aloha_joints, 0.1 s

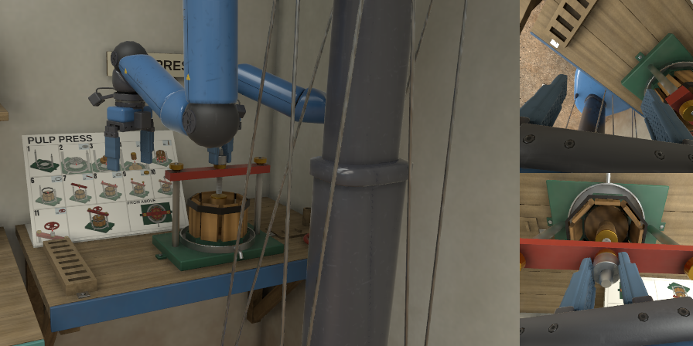R joints -36 5 104 0 -109 24, 388 4 984, 0 0 -100, -19 98 0, 31. L joints 8 -12 125 0 -113 -160, 347 252 1003, 0 0 -100, 46 -89 0, 94. Torso joints 835. Base. Camera -804 650 1270, 82 -53 -23, -53 -85 5
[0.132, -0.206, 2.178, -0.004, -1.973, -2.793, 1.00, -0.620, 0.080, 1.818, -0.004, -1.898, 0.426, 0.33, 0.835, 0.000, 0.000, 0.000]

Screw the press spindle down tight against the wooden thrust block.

[0.132, -0.206, 2.178, -0.004, -1.973, -2.793, 1.00, -0.620, 0.080, 1.819, -0.004, -1.900, 0.444, 0.00, 0.835, 0.000, 0.000, 0.000]
